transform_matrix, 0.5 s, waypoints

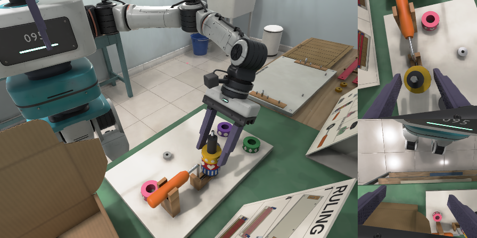R 301 -49 380, 0 0 -100, 0 100 0, 128. L 589 278 108, 4 -39 -92, -99 -11 0, 67. Base. Camera 889 10 549, -67 39 -63, 54 84 -5
right matrix: -1.000 0.001 0.001 0.301 0.001 1.000 0.003 -0.049 -0.001 0.003 -1.000 0.380; gripper: 0.128
left matrix: 0.100 -0.994 0.044 0.589 -0.916 -0.109 -0.386 0.278 0.389 -0.001 -0.921 0.108; gripper: 0.067
base: 0.000 0.000 0.000

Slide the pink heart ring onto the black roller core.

left matrix: 0.064 -0.998 0.030 0.587 -0.921 -0.071 -0.382 0.274 0.383 -0.003 -0.924 0.135; gripper: 0.074
